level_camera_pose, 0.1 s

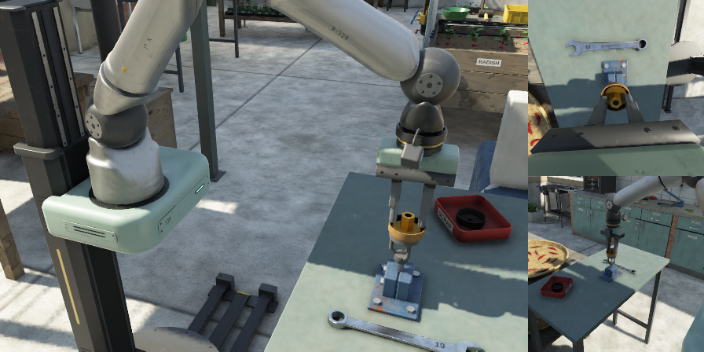R 220 419 625, 0 100 0, -95 0 32, 32. Camera 576, -1 48 88, 100 2 0
R555605406500600500405500532032

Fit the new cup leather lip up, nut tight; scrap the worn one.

R555602406
